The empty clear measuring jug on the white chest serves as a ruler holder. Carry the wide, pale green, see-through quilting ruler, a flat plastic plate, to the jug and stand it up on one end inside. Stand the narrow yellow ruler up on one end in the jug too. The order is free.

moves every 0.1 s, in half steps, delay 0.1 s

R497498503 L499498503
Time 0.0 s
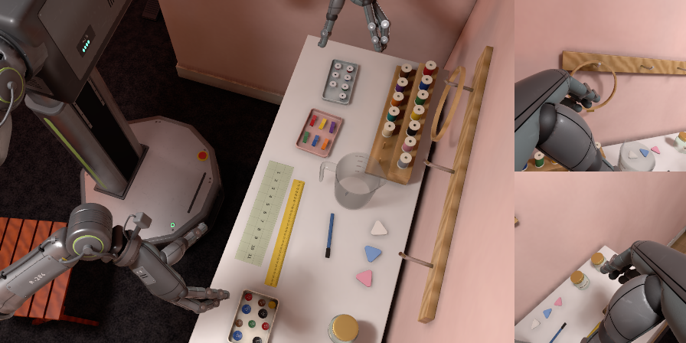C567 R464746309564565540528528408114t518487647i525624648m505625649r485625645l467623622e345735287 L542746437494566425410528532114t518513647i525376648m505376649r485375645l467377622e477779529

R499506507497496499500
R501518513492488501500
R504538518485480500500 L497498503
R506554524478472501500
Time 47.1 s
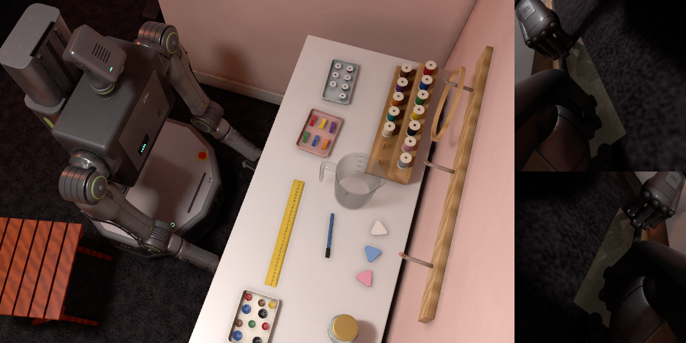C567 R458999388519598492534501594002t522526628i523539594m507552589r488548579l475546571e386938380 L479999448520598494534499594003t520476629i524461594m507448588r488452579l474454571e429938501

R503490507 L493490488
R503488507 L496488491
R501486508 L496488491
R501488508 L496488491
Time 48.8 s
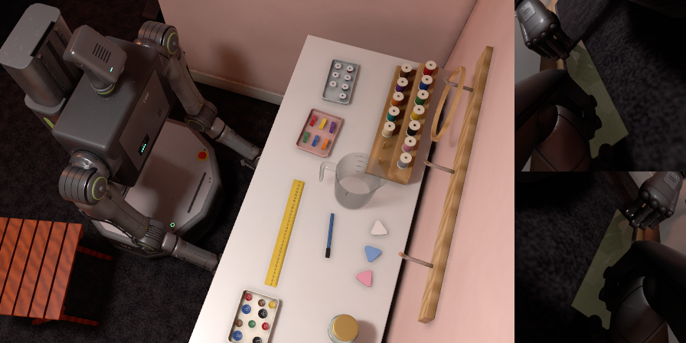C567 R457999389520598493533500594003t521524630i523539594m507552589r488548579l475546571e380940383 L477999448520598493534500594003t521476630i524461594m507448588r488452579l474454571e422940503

R480476515 L475476498
R484478513 L480478498
R489484514 L483482496
R494490511
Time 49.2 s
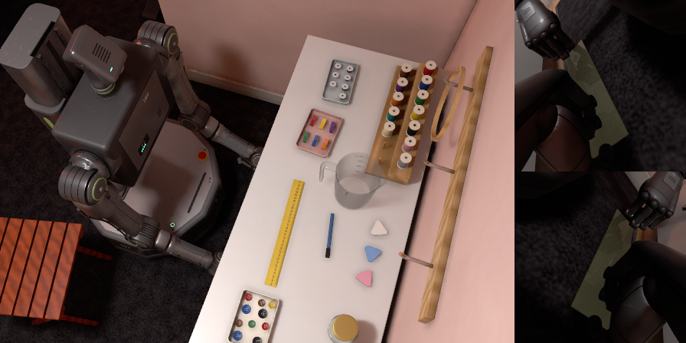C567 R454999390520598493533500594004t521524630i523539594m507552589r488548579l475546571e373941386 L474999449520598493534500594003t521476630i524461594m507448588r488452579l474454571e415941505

R498494510 L493494494
hold
hold
hold
R501492508 L497492493
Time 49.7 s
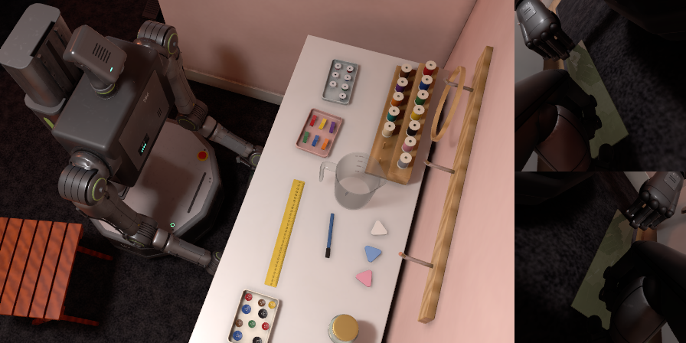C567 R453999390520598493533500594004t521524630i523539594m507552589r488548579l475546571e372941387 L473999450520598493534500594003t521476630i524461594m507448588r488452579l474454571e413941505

R501478508e502482504 L497478493e500482496
R501464508e503466503 L499462492e500466496
R503454507e505452502 L499452492e504452494
R503460507e505458502 L499458492e504458494
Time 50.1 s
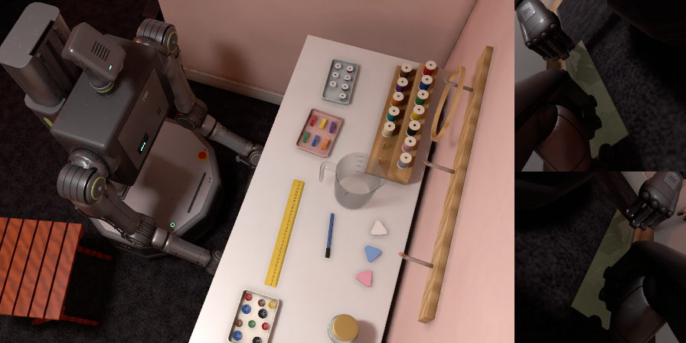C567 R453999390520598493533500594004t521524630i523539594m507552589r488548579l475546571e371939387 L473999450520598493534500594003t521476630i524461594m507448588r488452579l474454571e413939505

R503474507e503474503 Le502474495
hold
R501494508
hold
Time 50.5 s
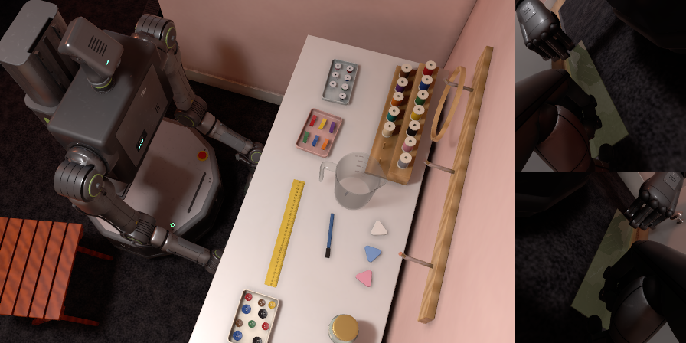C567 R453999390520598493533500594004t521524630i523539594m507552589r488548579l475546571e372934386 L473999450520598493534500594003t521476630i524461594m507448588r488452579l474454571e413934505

hold
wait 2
R501494508 L499492492
R501488508e502490504 L499486492e500490496
R501480508e503480503 L499478492e500480496
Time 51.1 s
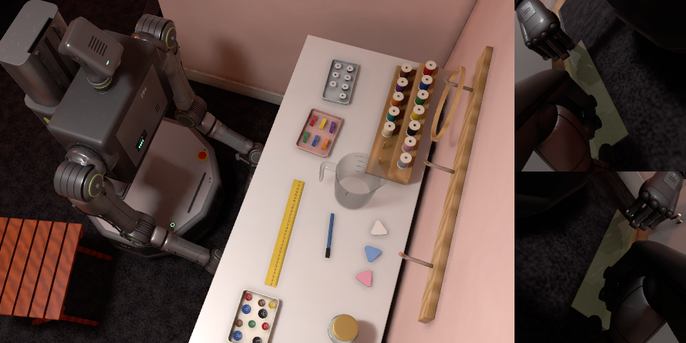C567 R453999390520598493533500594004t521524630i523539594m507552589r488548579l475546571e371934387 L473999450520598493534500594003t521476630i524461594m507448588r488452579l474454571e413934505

R503470507e503470503 L497470493e502470495
R503462507e503464503 L497462493e502464495
R503454507e503456503 L499454492e502456495
R501448508e502450504 L499446492e500450496
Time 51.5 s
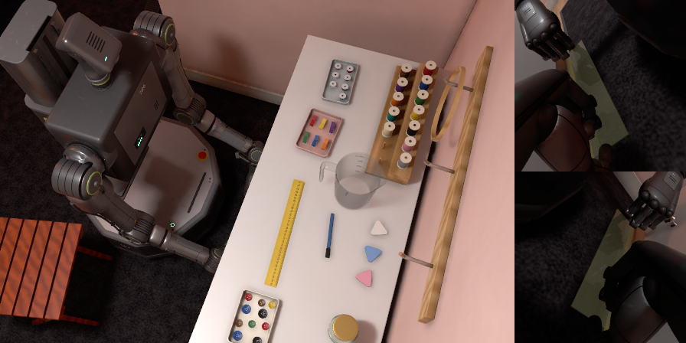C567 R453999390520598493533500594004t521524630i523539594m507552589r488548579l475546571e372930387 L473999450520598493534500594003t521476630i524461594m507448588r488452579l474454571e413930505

R501440508e500448504 L499440492e498448496
R501434508e495448509 L497434493e494448496
R501434508e497448508 L497434493e494448496
R501438508e499448507 L499436492e497446497
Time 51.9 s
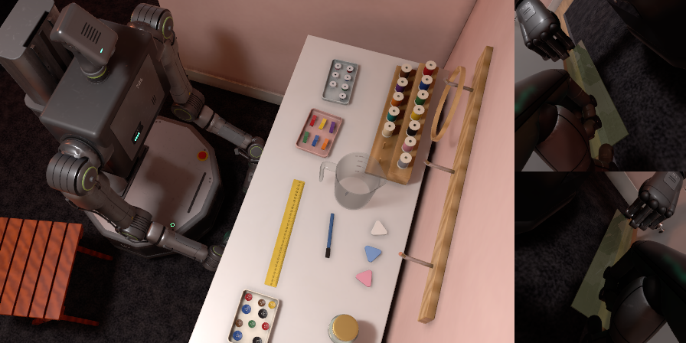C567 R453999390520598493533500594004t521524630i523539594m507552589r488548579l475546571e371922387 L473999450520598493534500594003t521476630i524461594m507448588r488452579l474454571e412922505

R501442508e502446504 L499442492e500446496
R501442508e502446504 L497442493e500446496
R501442508e502446504 L497442493e500446496
R503444507e503446503 L497444493e500446496
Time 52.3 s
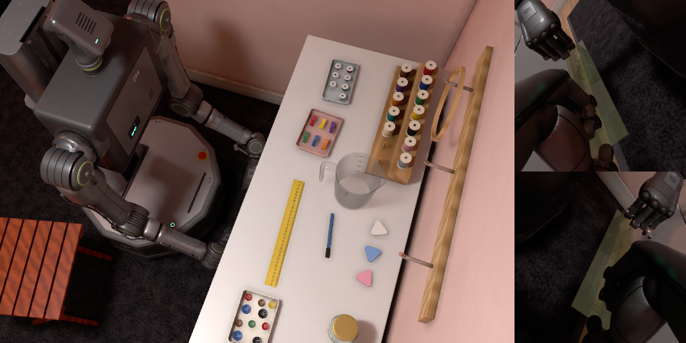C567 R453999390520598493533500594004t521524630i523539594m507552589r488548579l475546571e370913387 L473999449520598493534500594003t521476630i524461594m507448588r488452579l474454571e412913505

R502444510e504446505 L497444493e500446496
R504444509e504446505 L497444493e500446496
R501444508e503446503 L497444493e500446496
R501442508e502446504 L497442493e500446496
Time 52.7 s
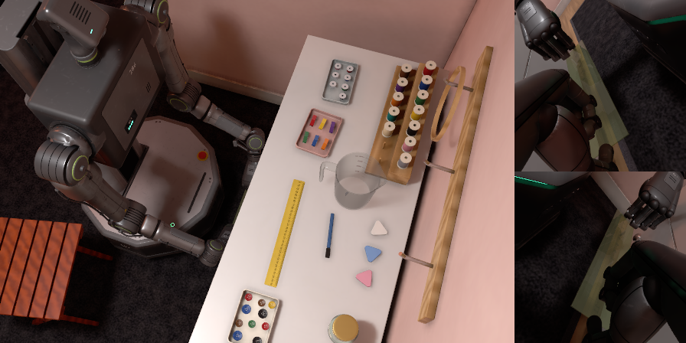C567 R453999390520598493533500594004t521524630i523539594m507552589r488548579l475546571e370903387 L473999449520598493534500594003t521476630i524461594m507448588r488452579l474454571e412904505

R501444508e503446503 L497444493e500446496
R501444508e503446503 L497444493e502446495
R501442508e503446503 L497442493e500446496
R503442507e503446503 L497442493e500446496
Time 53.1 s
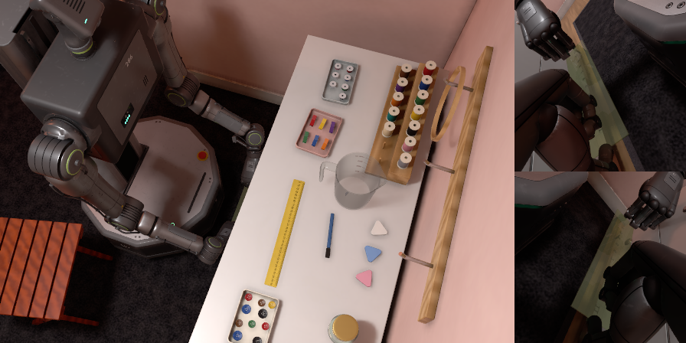C567 R453992390520598493533500594004t521524630i523539594m507552589r488548579l475546571e370894387 L473991449520598493534500594003t521476630i524461594m507448588r488452579l474454571e412894505

R503444507e503446503 L497444493e500446496
R501446508e503446503 L497446493e502446495
R501442508e502446504 L497442493e500446496
R501442508e502446504 L497442493e500446496
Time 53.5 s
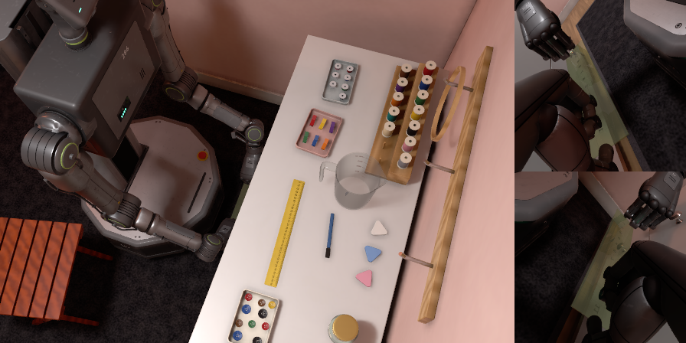C567 R453982390520598493533500594004t521524630i523539594m507552589r488548579l475546571e370885387 L473982449520598493534500594003t521476630i524461594m507448588r488452579l474454571e412885505

R501444508e503446503 L497444493e500446496
R501446508e505446502 L497446493e502446495
R503444507e503446503 L497444493e502446495
R503444507e503446503 L497444493e502446495
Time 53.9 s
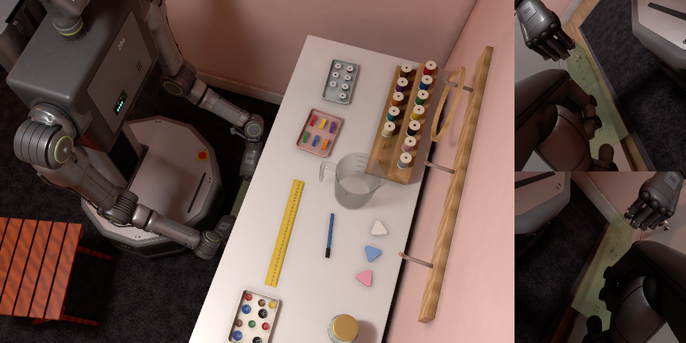C567 R453973390520598493533500594004t521524630i523539594m507552589r488548579l475546571e370876387 L473973449520598493534500594003t521476630i524461594m507448588r488452579l474454571e412876505

R501442508e503446503 L497442493e500446496
R501442508e502446504 L497442493e500446496
R501444508e503446503 L497444493e502446495
R501446508e503446503 L497446493e502446495
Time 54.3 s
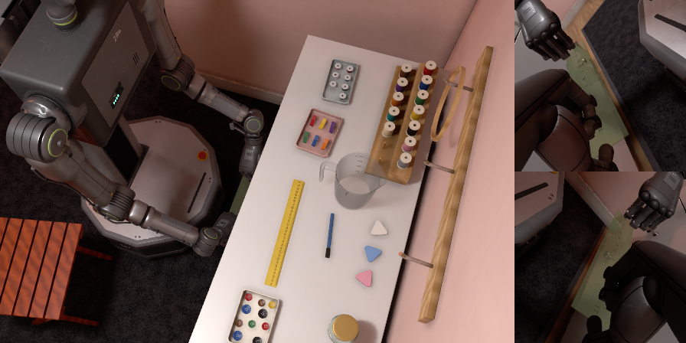C567 R453964390520598493533500594004t521524630i523539594m507552589r488548579l475546571e370867387 L473964449520598493534500594003t521476630i524461594m507448588r488452579l474454571e412867505

R501446508e505446502 L497446493e502446495
R501442508e503446503 L497442493e500446496
R502440510e502446506 L497440493e498446496
R501444508e503446503 L497444493e500446496
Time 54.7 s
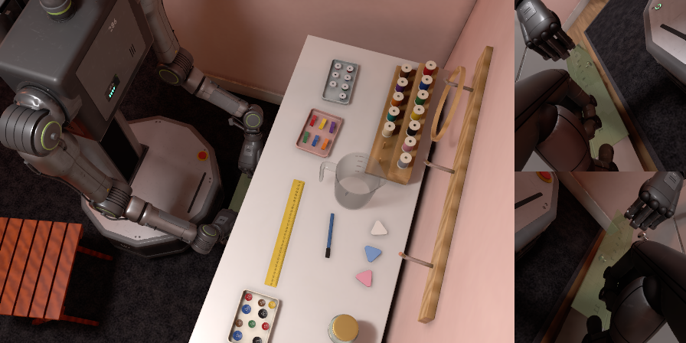C567 R453955390520598493533500594004t521524630i523539594m507552589r488548579l475546571e370858387 L473955449520598493534500594003t521476630i524461594m507448588r488452579l474454571e412858505

R501444508e503446503 L495444493e500446496
R501444508e503446503 L497444493e500446496
R503444507e503446503 L497444493e500446496
R501446508e505448502 L497444493e502448495
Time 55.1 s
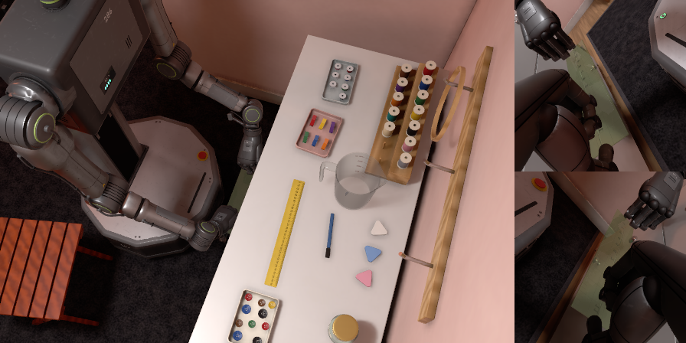C567 R453946390520598493533500594004t521524630i523539594m507552589r488548579l475546571e370849387 L473946449520598493534500594003t521476630i524461594m507448588r488452579l474454571e412849505

R501446508e505448502 L497446493e503448497
R501450508e507446501 L497450493e505446496
R501456508e513446499 L497456493e510446493
R501464508e511456500 L497464493e508456494
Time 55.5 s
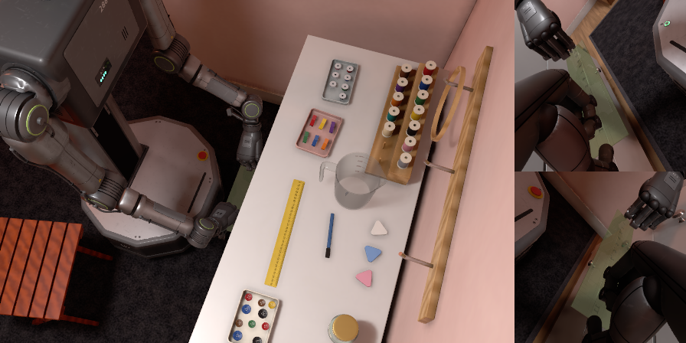C567 R453938390520598493533500594004t521524630i523539594m507552589r488548579l475546571e370840387 L473938449520598493534500594003t521476630i524461594m507448588r488452579l474454571e412840505

R503472507e507468501 L497472493e507468495
R501482508e503484503 L497482493e502484495
hold
hold
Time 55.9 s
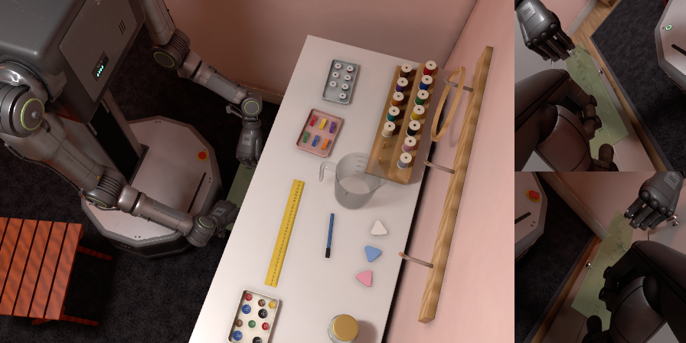C567 R453934390520598493533500594004t521524630i523539594m507552589r488548579l475546571e372834387 L473934449520598493534500594003t521476630i524461594m507448588r488452579l474454571e413834505

hold
R501494508 L497492493
R501486508e503490503 L497484493e500490496
R501472508e503476503 L497472493e502476495
R501456508e503460503 L498456494e503458497
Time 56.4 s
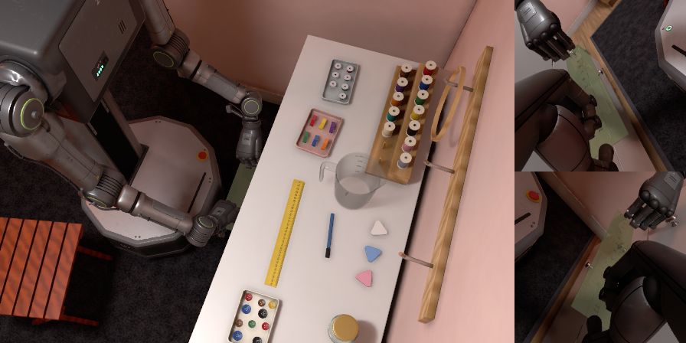C567 R453933390520598493533500594004t521524630i523539594m507552589r488548579l475546571e371834387 L473933449520598493534500594003t521476630i524461594m507448588r488452579l474454571e413834505

R501442508e501450506 L498442494e500450496
R501430508e495446509 L497430493e494446496
R501432508e497446508 L497432493e496446495
R501438508e500446504 L499438492e498446496
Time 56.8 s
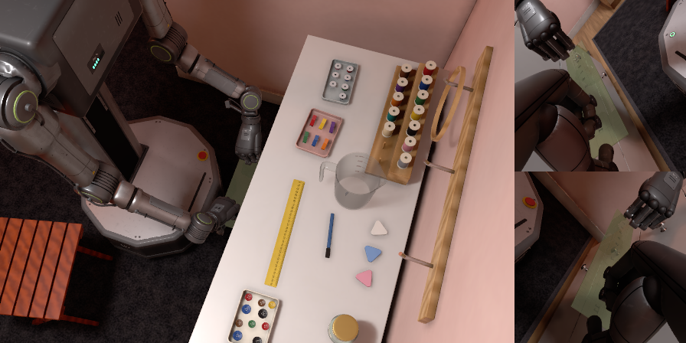C567 R453924390520598493533500594004t521524630i523539594m507552589r488548579l475546571e371826387 L473924450520598493534500594003t521476630i524461594m507448588r488452579l474454571e412826505

R501444508e503446503 L497444493e502446495
R501444508e503446503 L497444493e502446495
R501444508e503446503 L497444493e502446495
R501444508e503446503 L497444493e502446495
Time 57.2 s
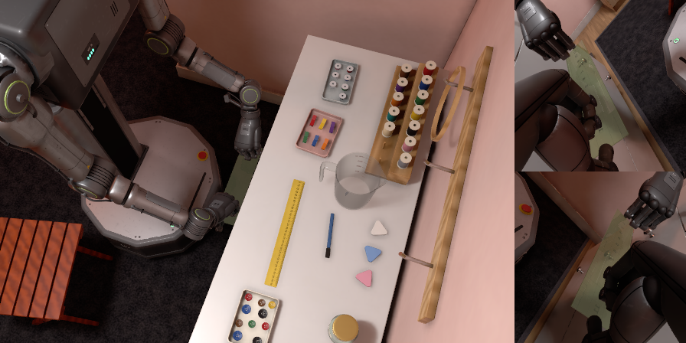C567 R453914390520598493533500594004t521524630i523539594m507552589r488548579l475546571e370817387 L473914449520598493534500594003t521476630i524461594m507448588r488452579l474454571e412817505

R500442509e502446504 L495442493e500446496
R501442508e503446503 L497442493e500446496
R501444508e503446503 L495444493e502446495
R501444508e503446503 L497444493e502446495
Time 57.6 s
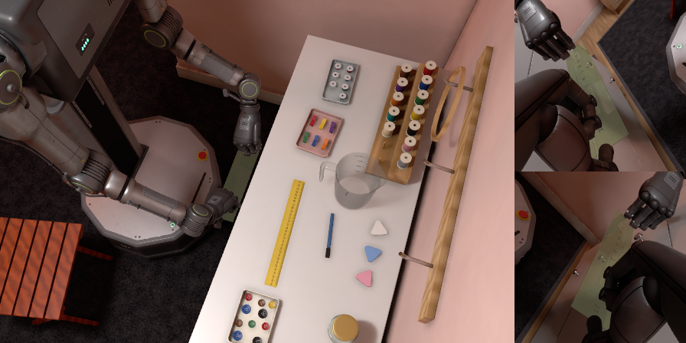C567 R453905390520598493533500594004t521524630i523539594m507552589r488548579l475546571e370808387 L473905449520598493534500594003t521476630i524461594m507448588r488452579l474454571e412808505

R501446508e505446502 L497446493e505446496
R501454508e511446500 L497454493e510446493
R501470508e513458499 L495470493e510458493
hold
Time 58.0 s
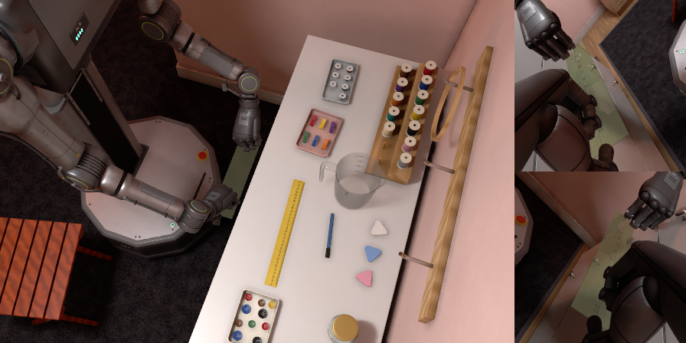C567 R453897390520598493533500594004t521524630i523539594m507552589r488548579l475546571e371799387 L473897449520598493534500594003t521476630i524461594m507448588r488452579l474454571e412799505

hold
hold
hold
R500492509 L497492493
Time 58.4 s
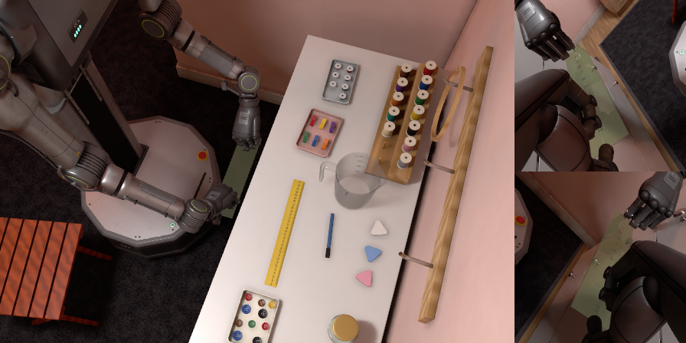C567 R453897390520598493533500594004t521524630i523539594m507552589r488548579l475546571e372796386 L473896449520598493534500594003t521476630i524461594m507448588r488452579l474454571e413796505

R500490509 L497488493
R500484509 L497482493
R501478508 L498478494
R501470508 L497470493
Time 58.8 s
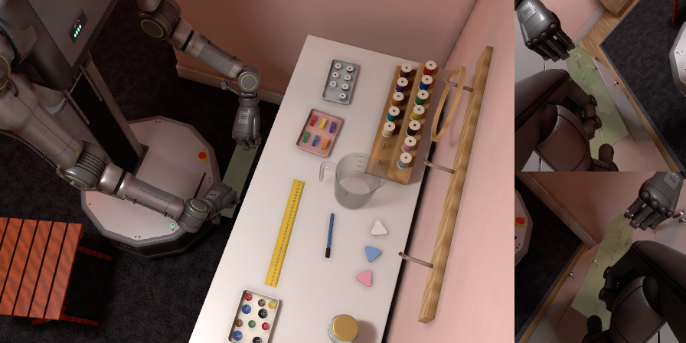C567 R453895390520598493533500594004t521524630i523539594m507552589r488548579l475546571e371796387 L473895449520598493534500594003t521476630i524461594m507448588r488452579l474454571e412796505

R501464508 L497464493
R501456508 L497456493
R501450508 L497450493
R501444508 L497442493
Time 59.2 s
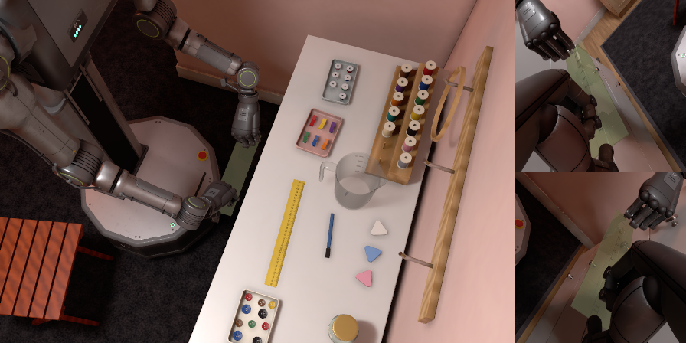C567 R453890390520598493533500594004t521524630i523539594m507552589r488548579l475546571e368797388 L473889449520598493534500594003t521476630i524461594m507448588r488452579l474454571e409797506

R501438508 L497438493
R500432509 L497432493
R500428509 L497428493
R501424508 L497424493
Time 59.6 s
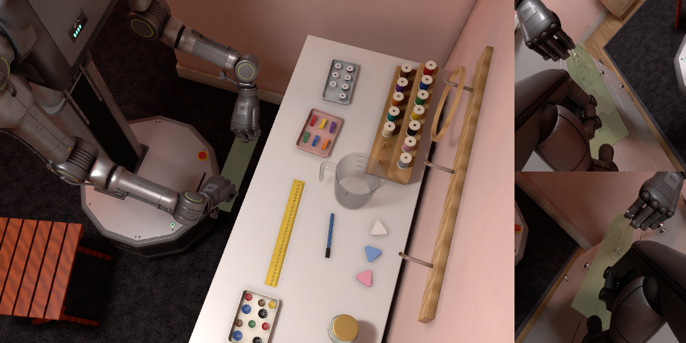C567 R453880390520598493533500594004t521524630i523539594m507552589r488548579l475546571e364797391 L473880449520598493534500594003t521476630i524461594m507448588r488452579l474454571e404797506

R501420508 L497420493
R501416508 L497416493
R503412507 L497412493
R505410507 L500408491
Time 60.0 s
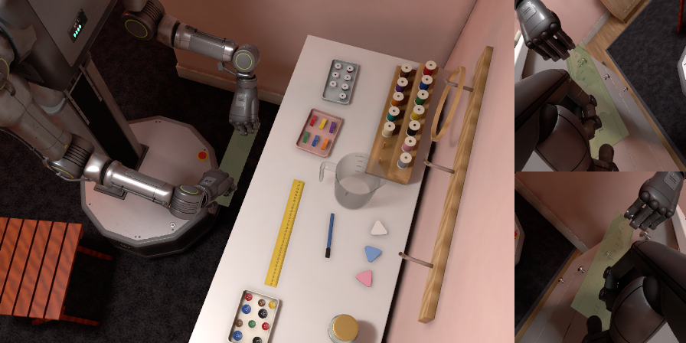C567 R453867390520598493533500594004t521523630i523539594m507552589r488548579l475546571e361797394 L473867449520598493534500594004t521476630i524461594m507448588r488452579l474454571e400797506

R509408505 L506406489
R512408503 L510406487
R515408500 L513408485
R519414498500502500500 L517414484
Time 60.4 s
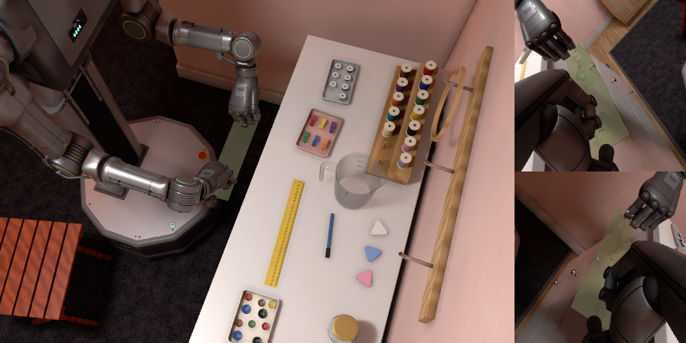C567 R454852390520598493533500594004t521523631i523539594m507552589r488548579l475546571e361797395 L475852449520598493534500594004t521477630i524461594m507448588r488452579l474454571e399797504

R523420497500504500500 L524420481500504500500
R529426492502506499500 L536428473500506500500
R536434487503510501500 L553434466498510501500
R540450482503512501500 L562450458499512503500
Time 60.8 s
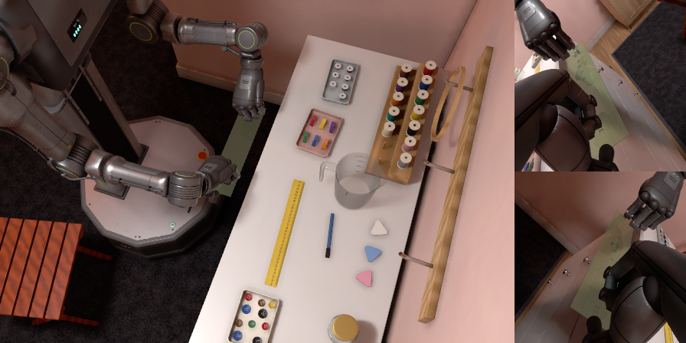C567 R458839388520598492536500593004t521523631i523539594m507552589r488548579l475546571e364797393 L480839446520598493536500593004t521477631i524461594m507448588r488452579l474454571e404797502

R543468479500514500500 L568466455499514503500
R543484479500514500500 L567482453500514500500
R543492479500514500500 L563492455500514500500
R539498479500514500500 L557498456499514498500
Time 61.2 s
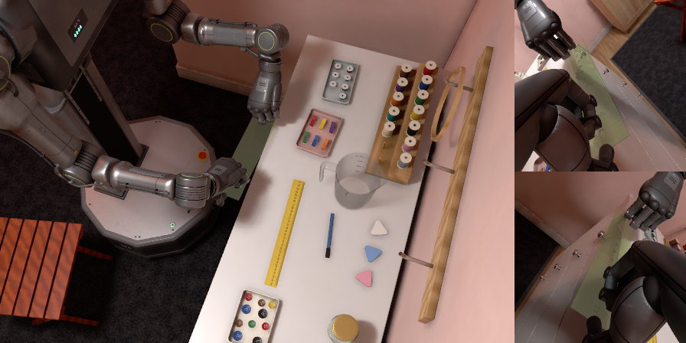C567 R465835383519598491543500590004t521523631i523539594m507552589r488548579l475546571e369797388 L491835440519598491543500590004t521477631i524461594m507448588r488452579l474454571e420795500

R535500480501512497500 L552500458497512499500
R530504485501510497500 L543502464497510499500
R528504490 L535504470
R524506494500504500500 L525506478500506500500
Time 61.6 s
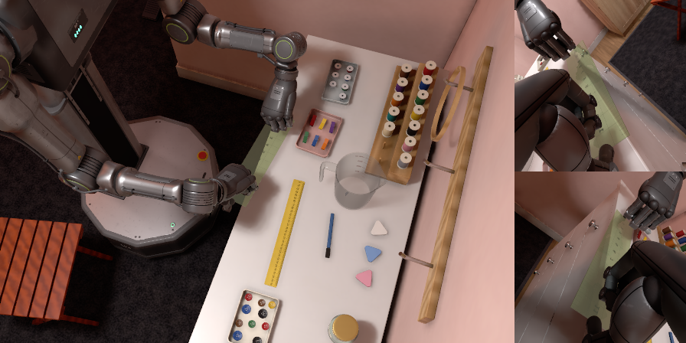C567 R471836379518598490549500587004t521523631i523539594m507552589r488548579l475546571e373796383 L501836434518598490549500587004t521477631i524461594m507448588r488452579l474454571e433791497

R518508496500504500500 L518508481
R512506502 L511506486
R508504503 L506504489
L500500491
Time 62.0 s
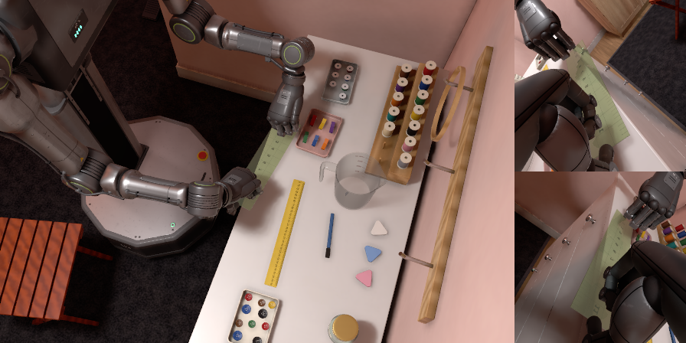C567 R473838377518598489550500586004t521523631i523539594m507552589r488548579l475546571e375795381 L504837431517598490550500586004t521477631i524461594m507448588r488452579l474454571e438789495

hold
R502496506
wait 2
R501498506 L493500494
R501502506 L493502494
R501508506 L493508494
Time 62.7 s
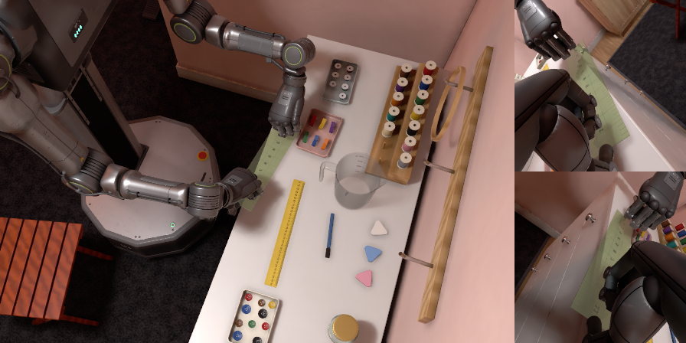C567 R474838377518598489551500586004t521523631i523539594m507552589r488548579l475546571e375795381 L505838431518598490550500586004t521477631i524461594m507448588r488452579l474454571e439789495

R501510506 L493512494
R499510507 L491512495
R499508507 L492508497
L494504496
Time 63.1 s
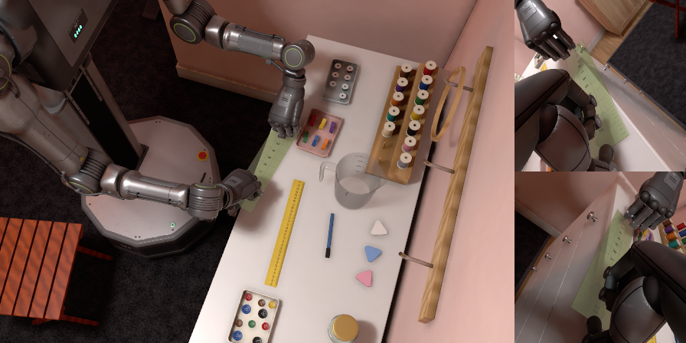C567 R473840377518598489551500586004t521523631i523539594m507552589r488548579l475546571e375795381 L505840431518598490550500586004t521477631i524461594m507448588r488452579l474454571e438789495

R501502508
hold
hold
R500500504 L495500498
R497500499 L498500501
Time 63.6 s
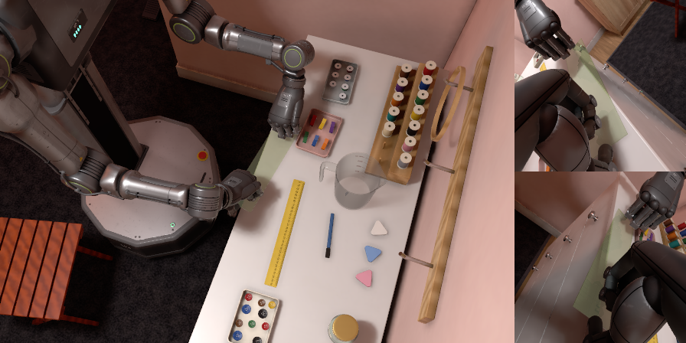C567 R473841377518598489551501586004t520524630i523539594m507552589r488548579l475546571e375795382 L505840431518598490550499586003t520476630i524461594m507448588r488452579l474454571e438789495

R496498495 L500498504
R493496494 L501498508
R492496491 L502496510
R490494487 L504494514
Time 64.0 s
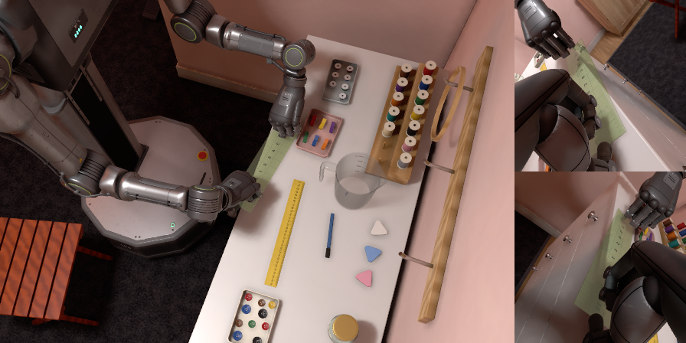C567 R473841376518598490550500586001t520527628i523539594m507552589r488548579l475546571e374796381 L505840432518598490551500586001t520473628i524461594m507448588r488452579l474454571e439789496

R486492482 L507492521
R482486478 L509486526
R473470477 L505472533
R465452476 L501454537
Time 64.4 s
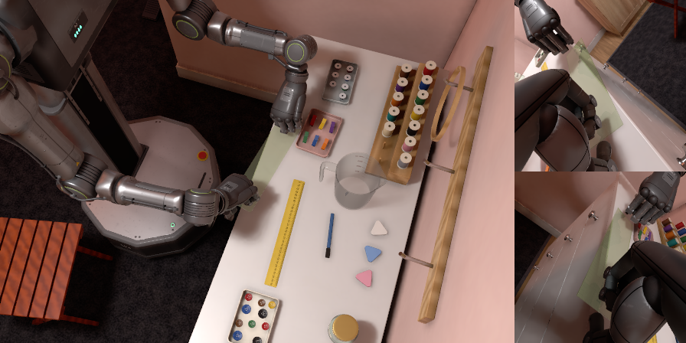C567 R471839373518598490551500586000t520527628i523539594m507552589r488548579l475546571e373796378 L507839436518598489551500586000t520473628i524461594m507448588r488452579l474454571e440789498

R457438477 L494438542
R456430478 L492428543
R458434479 L493432538
R465446485 L494444531
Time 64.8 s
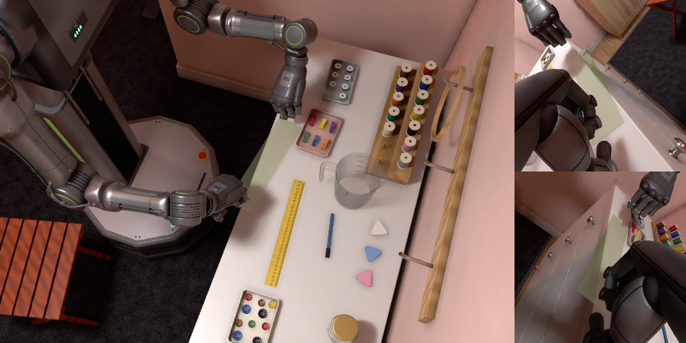C567 R464829369519598489551500586000t520527628i523539594m507552589r488548579l475546571e367796373 L506829442518598489550500586000t520473628i524461594m507448588r488452579l474454571e440790504

R478466490 L496464521
hold
R496494500 L498494505
hold
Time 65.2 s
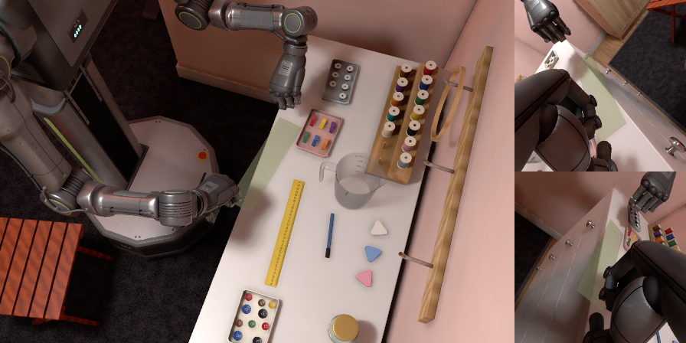C567 R460823367518598490551500586000t520527628i523539594m507552589r488548579l475546571e365795368 L506823445518598489551500586000t520473628i524461594m507448588r488452579l474454571e441790507

hold
hold
R498498501
hold
hold
L499498503
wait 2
Rt500500502i500500505
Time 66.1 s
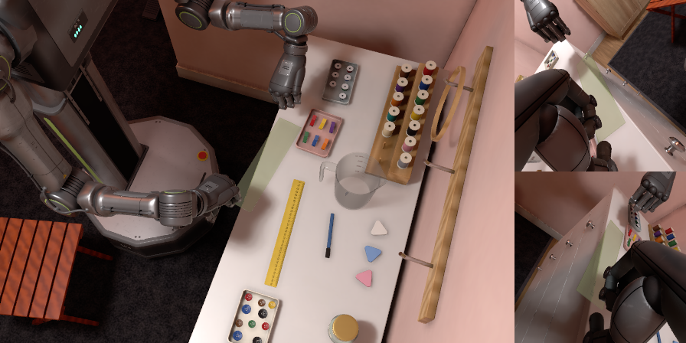C567 R460823367518598490551500586000t520527628i523539594m507552589r488548579l475546571e365795368 L506823446518598490551500586000t520473628i524461594m507448588r488452579l474454571e441790507

Rt500494509i501508529m500501513r500499505l500500501
Rt502480518i502538553m498513538r499501528l501497517
Rt501471518i502571549m497548556r497532559l499511545
Rt501472510i500568525m498563545r496565559l492548556
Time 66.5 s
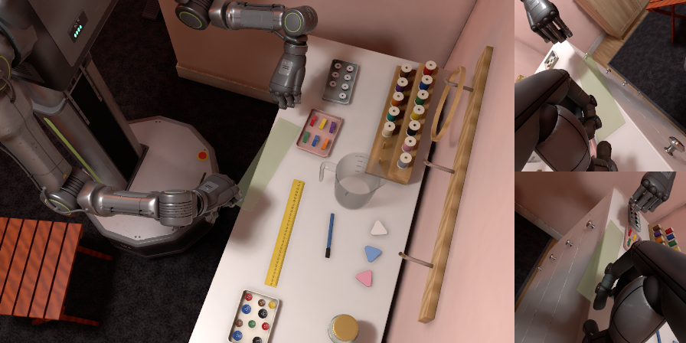C567 R460823367518598490551500586025t521515643i525559639m506557616r488546597l476543581e365795368 L506823446518598490551500586000t520473628i524461594m507448588r488452579l474454571e441790507

Rt498479501i500545501m500551520r498569534l490573535
Rt497489498i500521495m501526502r500548507l493562506
Rm500514499r501521498l500527495
Rt498498499m500509500r500509499l501510496
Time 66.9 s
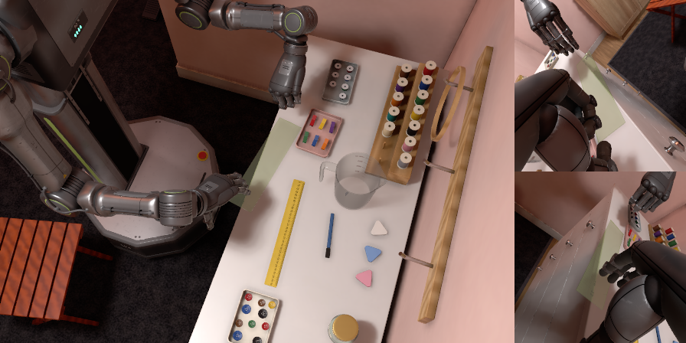C567 R460823367518598490551500586112t519489647i525621649m505617649r485619646l467615626e365795368 L506823446518598490551500586000t520473628i524461594m507448588r488452579l474454571e441790507

Rt499503501i500499501m500498501r500501499l500493503
R497500503505500496500t500508501i500492501m500490500r500495500l499493503 L497496503
R497500508511500491500t500512501i500488501m500488500r500491500l500491504 L497492508
R494498516520498487500t500512500i500488500m500489500r500490500l500495501 L495488513
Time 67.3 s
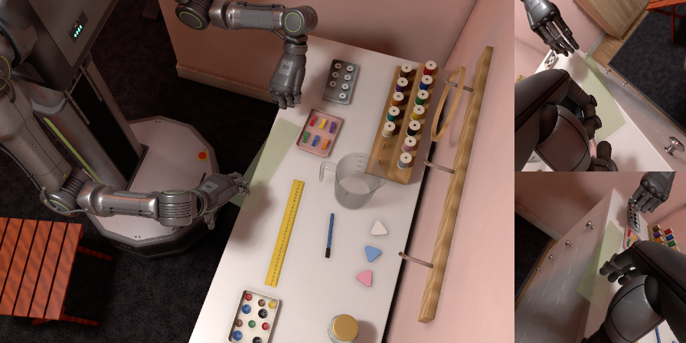C567 R460824367519598491551498586105t518493648i525618650m505616649r485620645l468608629e364795368 L506823446518598489551500586000t520473628i524461594m507448588r488452579l474454571e441790508

R494494520527498482500t500511500i500491500m500490500r500489500l500493500 L495484518
R491494526534498479500t500511500i500491500m500489500r500489500l500491500 L494482520
R491494526537500475500t500511500i500490500m500489500r500489500l499490500 L495480524
R491492526537500475500t500511500i500489500m500489500r500490500l500490500 L494476527498500501500
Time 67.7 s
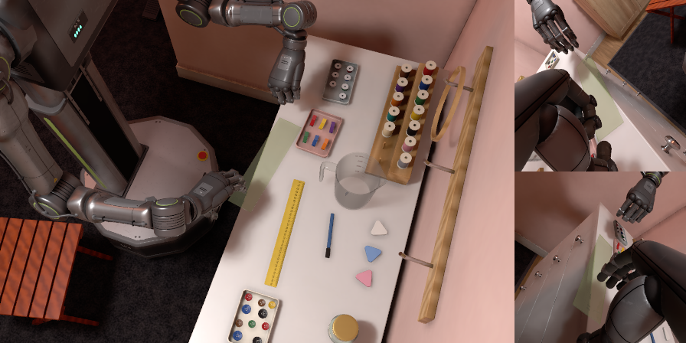C567 R460823372529595507548479585078t518508648i525605649m505602649r485606645l468599630e358795365 L505820449518598489551500586000t520473628i524461594m507448588r488452579l474454571e441790510

R490494526539500474500t500511500i500489500m500489500r500490500l500489500 L494474531
R491492526539502474500t500510500i500489500m500489500r500489500l500489500 L493470534
R490494526539502474500t500509500i500489500m500489500r500489500l500495500 L492470536
R491494526537504475500t500509500i500489500m500490500r500489500l500496500 L492468536
